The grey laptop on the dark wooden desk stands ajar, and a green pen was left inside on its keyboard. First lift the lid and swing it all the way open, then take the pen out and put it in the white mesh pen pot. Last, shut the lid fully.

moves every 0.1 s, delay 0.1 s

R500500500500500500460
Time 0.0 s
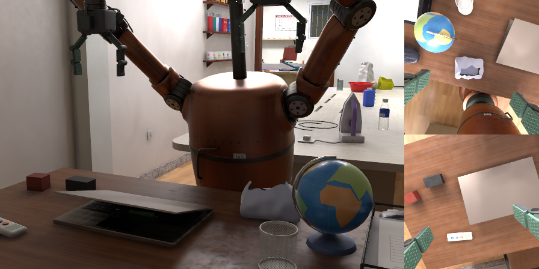C511 R426516565500600500591500458138e419477648 L543500533500600500409500542138e610467578

R499501500499502499460
R497504500499505499460
R494507499498509497460 L500499501
R492510499497513497460 L500499501
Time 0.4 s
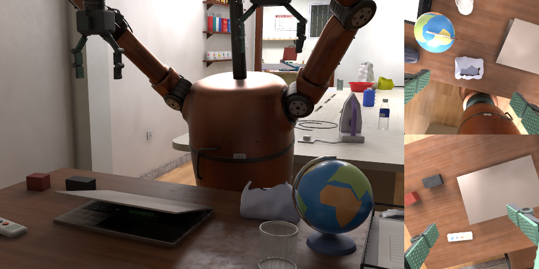C511 R425517565501600499589499454114e418477649 L543500533500600500409500542138e610467578

R490513498495516495460
R488515497495519494460
R487518497495521493464
R486519496495523492500
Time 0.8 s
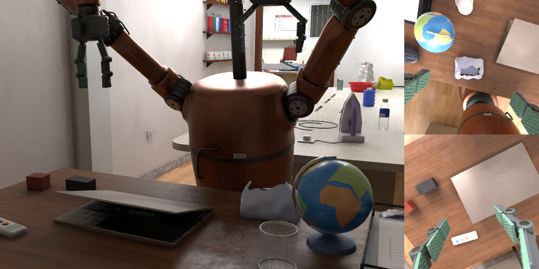C511 R422522564507600493578491438078e413480653 L543499533500600500409500542138e610467578

R486520497495524492500e485510517
R486519497495524491500e484512517
R486518497496523490500e482516515
R486518496496523490500e480519513
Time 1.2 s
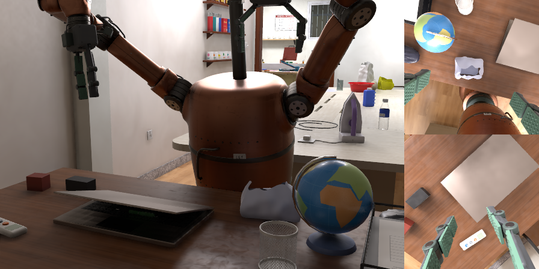C511 R417529563513598485557480420060e408484658 L543499533500600500409500542138e610468578

R485519496497523490500e482518513
R485520496497523490500e485516514
R487519496497522489500e487514514
R487520496498522488500
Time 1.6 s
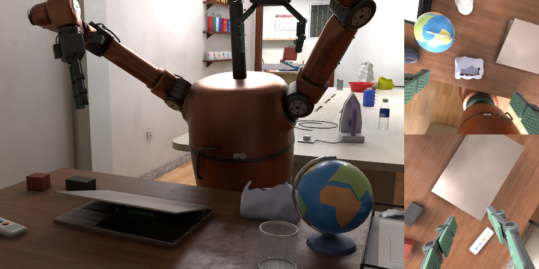C511 R412535562520595477531472409060e402490662 L543500533500600500409500542138e610468578

R487519496498522488500
R487520497499522487500
R487519497499521487500
R487520496499521487500
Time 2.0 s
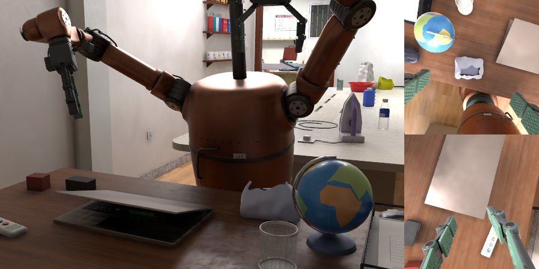C511 R408542560526592470503468405060e398495666 L543499533500600500409500542138e610467578

R487520496500521486500
R487520496500521486500
R487520496501521485500
R488520496501520485500
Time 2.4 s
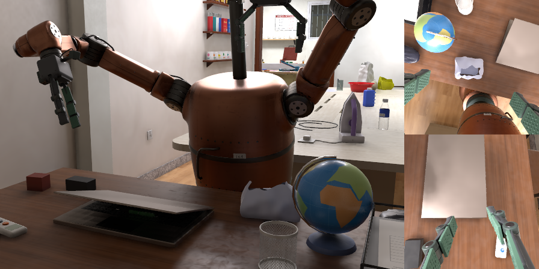C511 R403548559533587463476470408060e395500669 L543500533500600500409500542138e610467578

R488520496501520485500
R488520496501520485500
R488520496502519484500
R489521496502519484500
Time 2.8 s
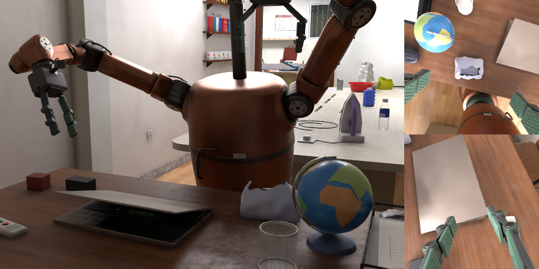C511 R399555558538581456451478416060e393505672 L543500533500600500409500542138e610467578

R489521495503519483500
R490521495503518483500
R490520496503518482500
R490521496503517482500
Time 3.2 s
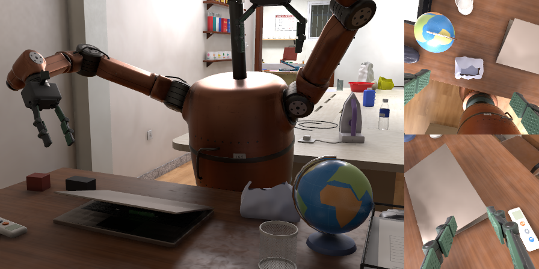C511 R396562556544575450431493428060e390509673 L543500533500600500409500542138e610467578

R490522496504517482500
R491522495504517482500
R491522494504517482500
R493522495505516481500
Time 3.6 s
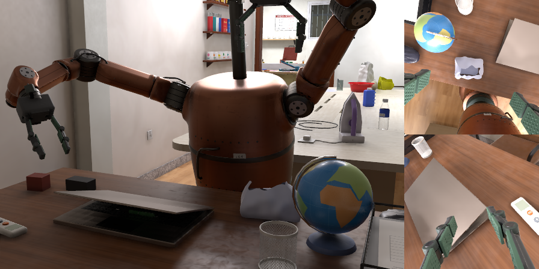C511 R393570554549567444419511442060e389514674 L543500533500600500409500542138e610467578

R493522495505515481500
R494522495505514480500
R495522494505514480500
R496522494506514480500
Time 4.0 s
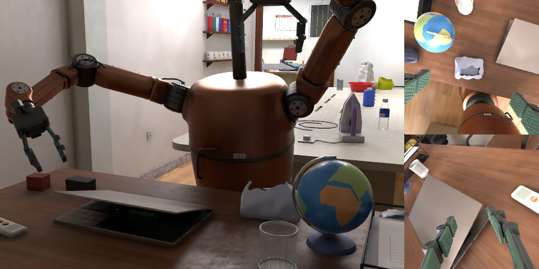C511 R390577552554559440416533458060e387519673 L543500533500600500409500542138e610467578

R498523494506514480500
R499523494506513480500
R501523494506513479500e497514491
R503523493507512479500
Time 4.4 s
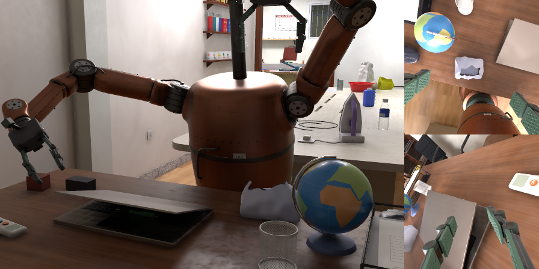C511 R390585550557550435421555473060e386524671 L543499533500600500409500542138e610467578

R505522493507511479500
R507520494506510481500
R508515495505508484500
R507510497504506488500
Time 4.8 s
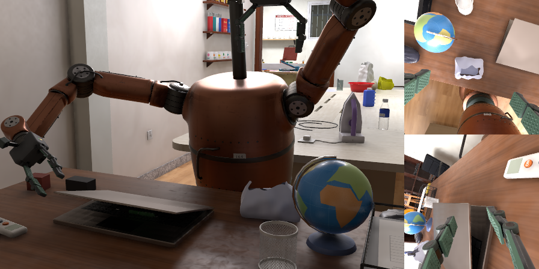C511 R392592548560542432433573487060e385529668 L543500533500600500409500542138e610467578

R504505498
R502503499501502496500
R501501500
hold
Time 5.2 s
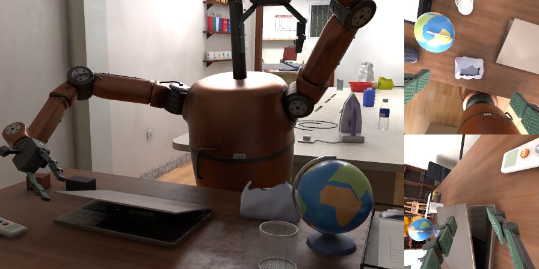C511 R393593548560539431438578490060e385530667 L543500533500600500409500542138e610467578

hold
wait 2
R506500497
R514501494500499501500
R525502490
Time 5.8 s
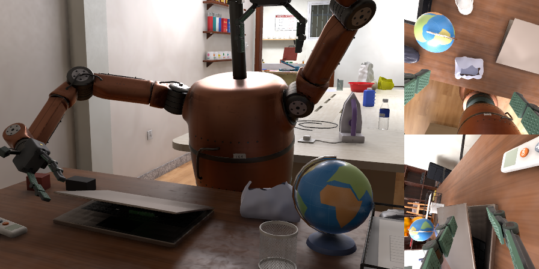C511 R393593547560539430438578490060e385530667 L543500533500600500409500542138e610467578

R532502487e501497493
R534498487499500501500e501495496
R532491490
R524480499496499503500
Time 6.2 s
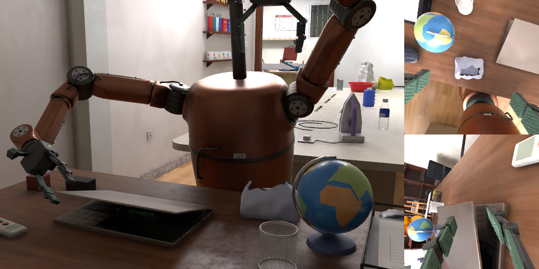C511 R403594543561539431438577489060e385529666 L543500533500600500409500542138e610467578

R516468508493497506500 L500500501500500500460
R511456519488495511500 L495502501501498500460
R514445527485492514500 L490505502501495501460e495503493
R517440536483491516500 L480512502503490502460e490508485
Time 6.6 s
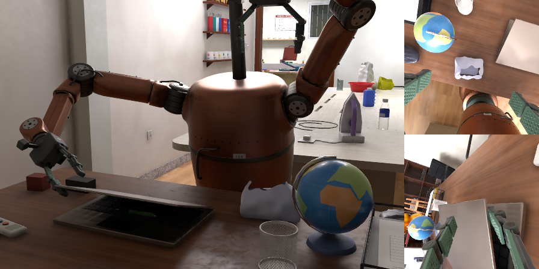C511 R408584546559539429432571482060e386524675 L542500533500600501409500541129e609468577

R520441542483490516500 L469518502505485502460e485512479
R522445548482490516500 L460525502507480502460e479512478
R524451553483490516500 L454527503507478503460e475509482
R525458559483489516500 L451529504507477503460e474507486
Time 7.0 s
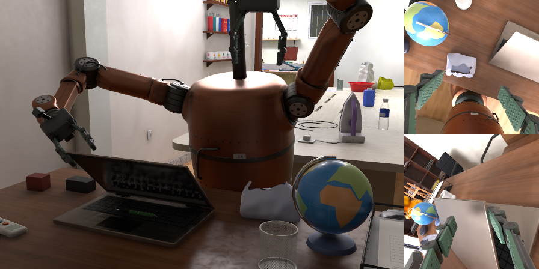C511 R414566559559536428423552464060e388520695 L531506533498600506403496524094e602471571

R527464563484489517500 L451529504507477504460e474506488
R528473566484488517500 L451531503508476504460e475510484
R528481567484488517500 L451531503508476504467e477514481
R527490568485487516500 L451532503508476504500
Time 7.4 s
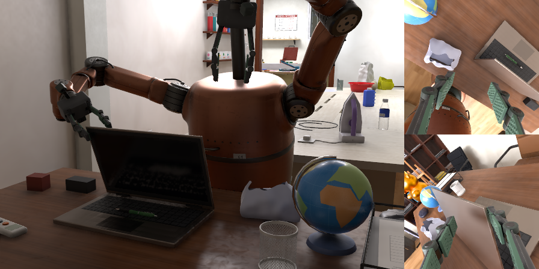C511 R423555579560535428420529447060e395521717 L515516535492599513400492497057e594474566

R527497568485487516500e530515560 L452532503508476504500
R526505568486487516500 L452533503507476504500
R525512566485487516500 L453533503507476504500
R524518562486487516500 L453534503507476504500e480510491
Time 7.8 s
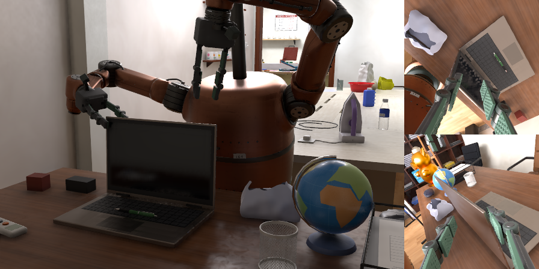C511 R432554601563535430425503434060e406526737 L499527536484597519405491470038e586478561

R522524559486487516500 L454535503508476504500e481510492
R521529554486486516500 L455537503508476504500
R519534550486486516500 L457539502507476504500
R516535544487486515500e528509525 L459540502507476504500
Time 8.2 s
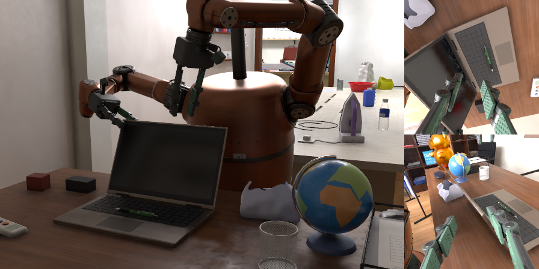C511 R439562621566535434437478426060e418532751 L483538537476594522417492444038e579482558

R513534537489488514500e523498517 L460542502507476504500
R510528528491490511500e516487509 L463544502508476504500
R507521520494493508500e510483503 L466546502507477504500
R505515513496495505500e505484500 L473548501507478503500
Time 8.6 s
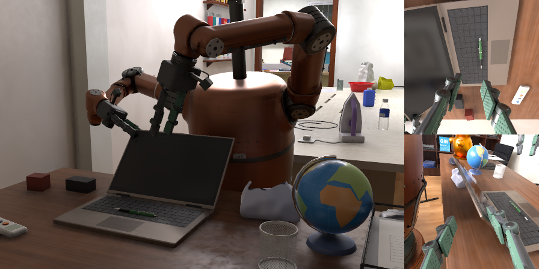C511 R443573632569537437451459423060e425531756 L470552538466591522436495424038e573487555

R503510508498497503500e502487499 L480545500506479503500
R501503503 L489536500505483503500
R500498499 L495526500503488503500
R499497498 L499514500
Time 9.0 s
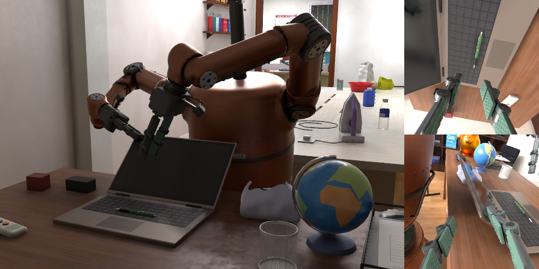C511 R444576635570537439455455422060e426528755 L463567538459589520455500411038e572491553

hold
hold
hold
hold
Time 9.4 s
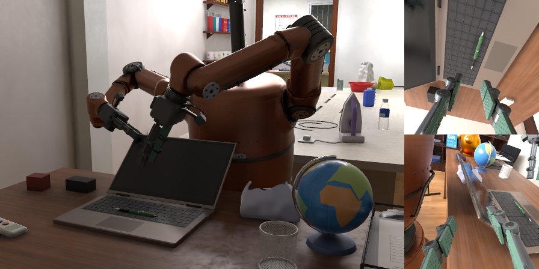C511 R444575634570538439456456422060e425527755 L463569538457588520458500409038e573491552

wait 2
L500504500
L500511500
L500524499
L500535499e494514492
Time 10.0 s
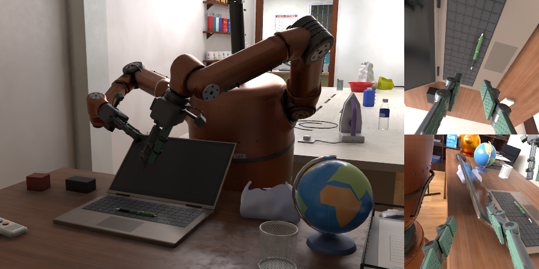C511 R444575634570538439456456422060e425527755 L463572538457588520458500409038e573492551

L499547498e492519490
L499554499e490522489
L499554499500500500500
L500549499
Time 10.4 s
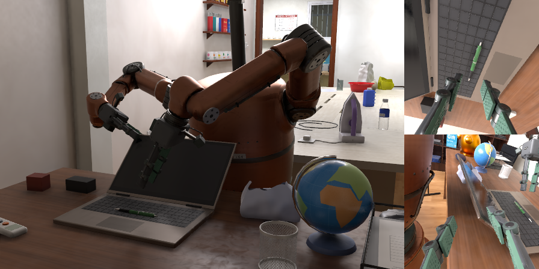C511 R444575634570538439455456422060e425528755 L463588537457588520458500409038e570499548

L500537499
L500525500
L500513500
hold
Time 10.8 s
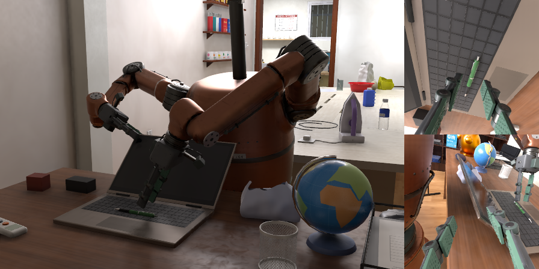C511 R444575634570538439455456422060e425528755 L462599537457588520458500409038e568505545

hold
hold
L501504500
L502508500501499499500
L502514500
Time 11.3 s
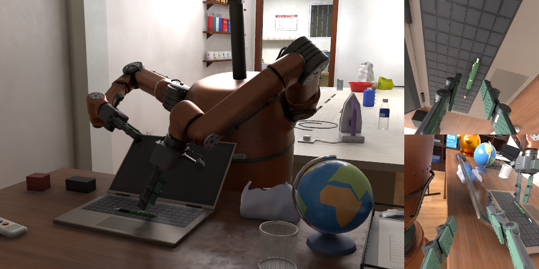C511 R444575634570538439455456422060e425528755 L463600537458588520458500409038e568506545

L502517500
L501515500
L501511500499500501462
L501507500
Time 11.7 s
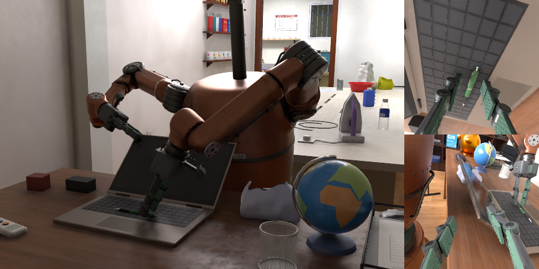C511 R444575634570538439456456422060e425528755 L463605537458588520458501409038e568509544

L501505501500500500500
hold
hold
hold
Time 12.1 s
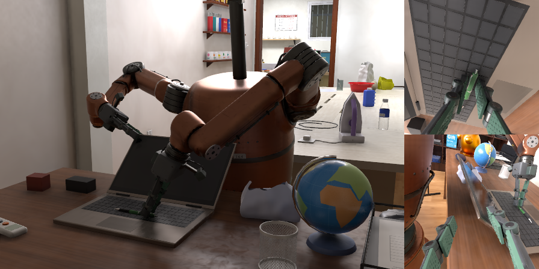C511 R444575634570538439455456422060e425528755 L463606537458588520458500409012e568509543

hold
L500501501500500500500
hold
hold
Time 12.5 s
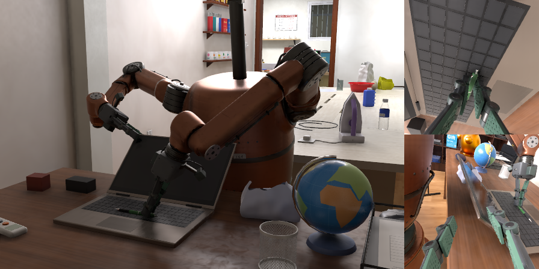C511 R444575634570538439456456422060e425528755 L463606537458588520458500409011e568509544

hold
L501495500
L501487499500500499500
L504471497498501496500e497477511
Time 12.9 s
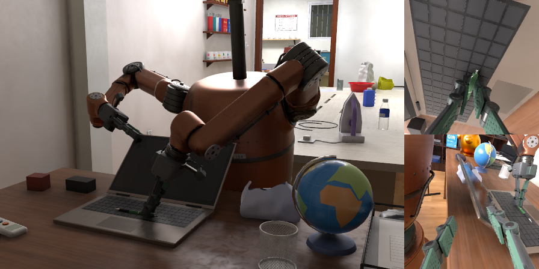C511 R444575634570538439455456422060e425528755 L463605537458588520458501409011e568508544

L508456494495502492500
L515446488492503488500e493461521
L522442482490503484500e494464521
L529444474489503482500e496473517
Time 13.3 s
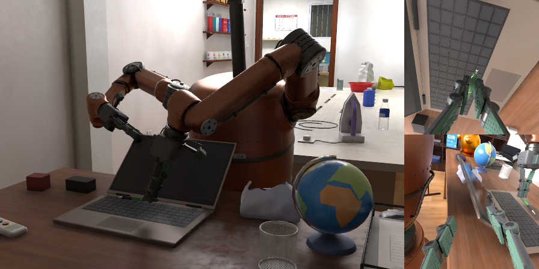C511 R444575634570538439455456422060e425527755 L467590534468594514456498410011e567497550

L536447468489504481500e498480513
L540452464489504481500e497483512
L544457461488504480500e498488509
L547463459488504480500e497490508
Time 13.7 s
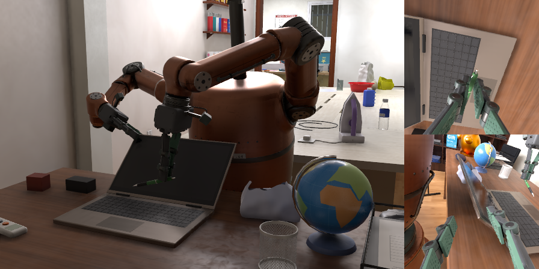C511 R444575634570538439456456422060e425527755 L479573523488599503452497412011e567491554

L549467458488504480500e498493506
L551472456488504480500e499496503
L553475455488504480500
L553479454488504481500e501499500
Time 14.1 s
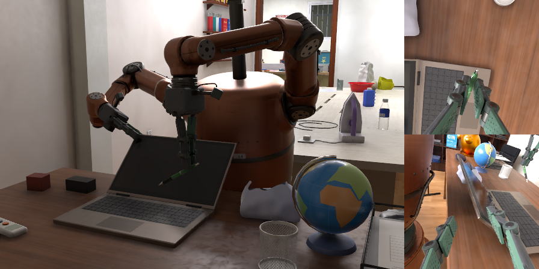C511 R444575634570538439455456422060e425527755 L495564509509599489447496415011e567489555

L554482453488504481500e502501499
L554485453488504481500
L555487452488504480500
L556489452488504480500e504504496
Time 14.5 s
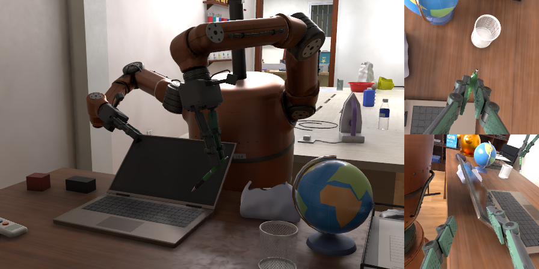C511 R444575634570538439455456422060e425528755 L512558493528593476442496418011e568489555

L555491452488504480500e506506495
L556496452488504481500e511510491
L555499452488504481500e509509492
L552501455490503484500e510510491
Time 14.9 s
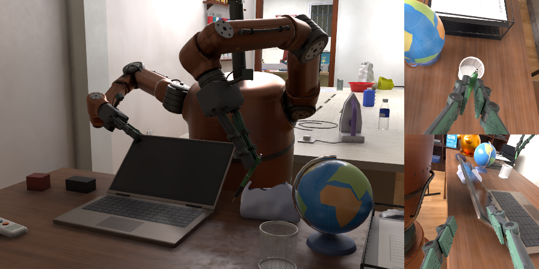C511 R444575634570538439455456422060e425528755 L530556477545581463438498421011e570492552

L546502460492503487500e513512490
L536503469495502492500e513512490
L526504478
L514502488
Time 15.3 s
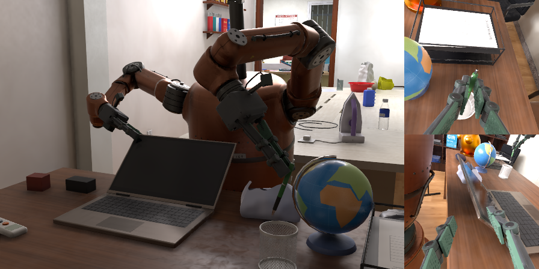C511 R444575634570538439455456422060e425527755 L543557466553572456436500423011e574495549

hold
hold
hold
L500506500
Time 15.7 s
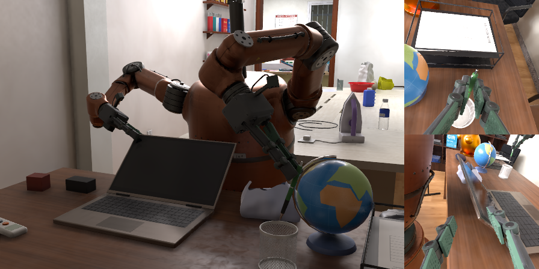C511 R444575634570538439455456422060e425527755 L545557464553572456436500423011e575496549

L499514501
L497529503
L495542504499500499500
L493551506
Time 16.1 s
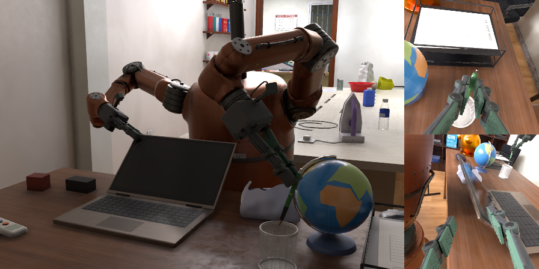C511 R444575634570538439456456422060e425527755 L544565465554572456436500423011e575498547

L491553507
L491546508
L492537507
L494525506
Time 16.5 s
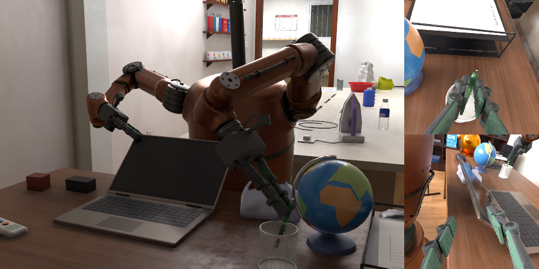C511 R444575634570538439456456422060e425527755 L541581467554571455436500423011e572504545

L496517504
L498510502
hold
hold
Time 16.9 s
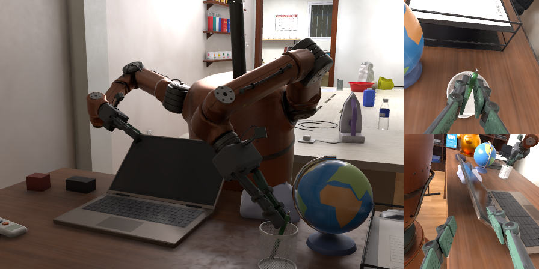C511 R444575634570538439455456422060e425527755 L540585468554571455436500423011e571506544

hold
R497499495 L500499501500500500519
R494497487
R488490477501500499500 L498494502
R484482468502501498500 L495488504
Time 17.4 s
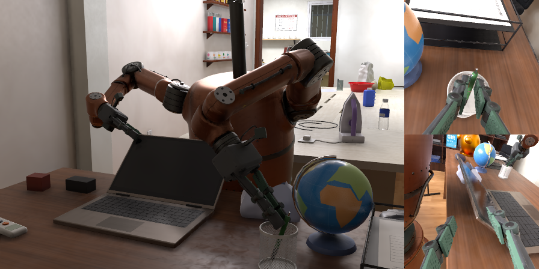C511 R443575632570538439456456422060e422527752 L540585468554571455436500423019e571506544

R481471462505504497500 L490475508
R480464459508507496500 L485463513
R477460453511510495500 L480452517
R475460447512512494500 L476445519501500500540e488474517
